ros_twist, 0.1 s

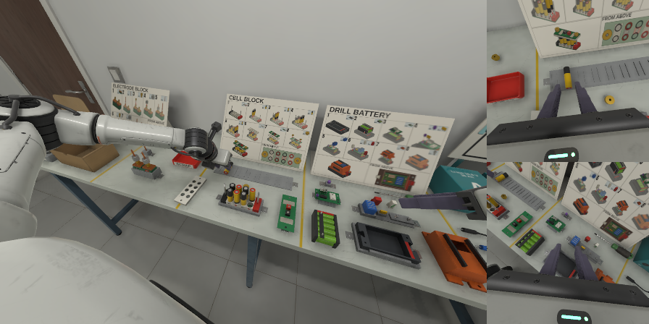R 557 -226 182, 45 36 -82, 63 -77 0, 36. L 564 346 64, 56 9 -82, 16 -99 0, 37. Base. Head 27 40. Camera 146 39 515, 68 35 -64, 46 -89 0

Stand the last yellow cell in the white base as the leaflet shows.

right_twist: {linear: {x: 0.000, y: 0.000, z: 0.000}, angular: {x: 0.00, y: 0.00, z: 0.00}}
right_gripper: {position: 0.036}
left_twist: {linear: {x: 0.020, y: 0.002, z: -0.050}, angular: {x: 0.00, y: 0.00, z: 0.00}}
left_gripper: {position: 0.037}
cmd_vel: {linear: {x: 0.000, y: 0.000}, angular: {z: 0.00}}
head: {pan: 0.00, tilt: 0.00}
